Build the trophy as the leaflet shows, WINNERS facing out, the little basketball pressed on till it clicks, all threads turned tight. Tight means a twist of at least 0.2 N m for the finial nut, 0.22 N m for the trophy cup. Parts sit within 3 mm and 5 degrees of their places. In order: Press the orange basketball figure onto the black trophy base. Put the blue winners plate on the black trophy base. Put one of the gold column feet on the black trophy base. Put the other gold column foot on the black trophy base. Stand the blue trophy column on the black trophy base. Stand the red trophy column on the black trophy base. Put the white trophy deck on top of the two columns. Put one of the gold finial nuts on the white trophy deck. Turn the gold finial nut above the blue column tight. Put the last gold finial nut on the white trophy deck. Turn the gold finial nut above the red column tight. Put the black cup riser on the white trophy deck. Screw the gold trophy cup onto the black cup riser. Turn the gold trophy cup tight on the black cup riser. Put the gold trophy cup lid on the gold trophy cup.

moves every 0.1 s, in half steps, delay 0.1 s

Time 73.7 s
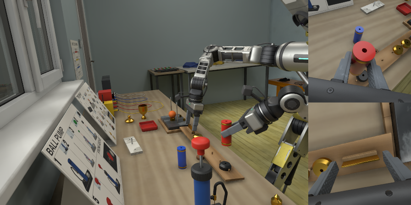C515 R536604515477597499480497598084e578521575 L550575423432557545555500583028e649576379

R497502499491498535500e525526529 Le501500502
R496500499492498537500
R496498501492500537500
R497498499493500534500
R498498501493498530500
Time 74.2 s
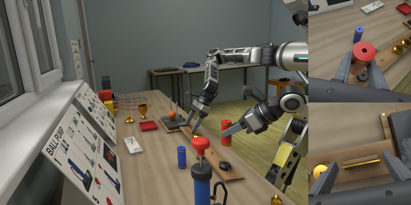C515 R535604515447584492480497598084e584527582 L550575423432557545555500583028e650576380

R497498499496498518500
hold
R499498498499500503500
R500500500
hold
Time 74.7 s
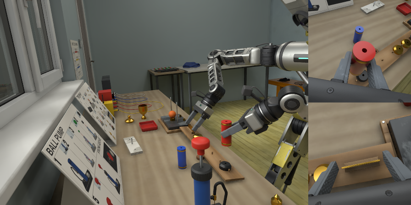C515 R535604515435575489480497598084e586529583 L550575423432557545555500583028e650576380

hold
R500500500502500499460
R500500500502500499460
R500500500500500500460
R500500500500500500490
